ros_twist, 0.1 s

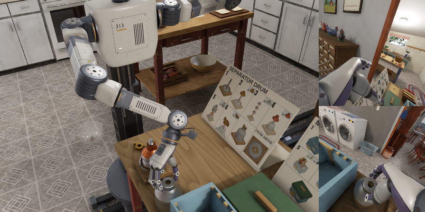R 679 -117 111, 33 4 -94, 18 -98 2, 52, tips 15 13 125, 24 80 126, 6 80 125, -10 40 66, -22 39 60. L 390 330 613, 78 -35 -53, -53 -81 -24, 96, tips 15 12 123, 21 -106 124, 4 -106 125, -13 -107 122, -28 -104 102. Camera 1282 -403 913, -74 33 -58, 44 90 -5

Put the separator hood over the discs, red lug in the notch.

right_twist: {linear: {x: 0.000, y: 0.000, z: 0.000}, angular: {x: 0.00, y: 0.00, z: 0.00}}
right_gripper: {position: 0.044}
right_thumb: {thumb_x: 0.001, thumb_y: 0.015, thumb_z: 0.000}
right_index: {index_x: 0.000, index_y: -0.023, index_z: 0.000}
right_middle: {middle_x: 0.000, middle_y: -0.024, middle_z: 0.000}
right_ring: {ring_x: 0.000, ring_y: 0.000, ring_z: 0.000}
right_little: {little_x: 0.000, little_y: 0.000, little_z: 0.000}
left_twist: {linear: {x: 0.000, y: 0.000, z: 0.000}, angular: {x: 0.00, y: 0.00, z: 0.00}}
left_gripper: {position: 0.096}
left_thumb: {thumb_x: 0.000, thumb_y: 0.000, thumb_z: 0.000}
left_index: {index_x: 0.000, index_y: 0.000, index_z: 0.000}
left_middle: {middle_x: 0.000, middle_y: 0.000, middle_z: 0.000}
left_ring: {ring_x: 0.000, ring_y: 0.000, ring_z: 0.000}
left_little: {little_x: 0.000, little_y: 0.000, little_z: 0.000}
